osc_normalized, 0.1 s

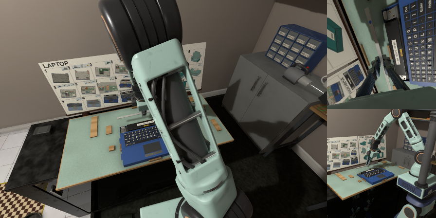R 559 100 93, 35 2 -94, -93 -5 -35, 11. Base. Camera -2 116 686, 68 -16 -72, -23 -97 0

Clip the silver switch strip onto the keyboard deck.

[-0.112, -0.006, -0.014, -0.004, 0.050, 0.001, 0.90, 0.000, 0.000, 0.000]
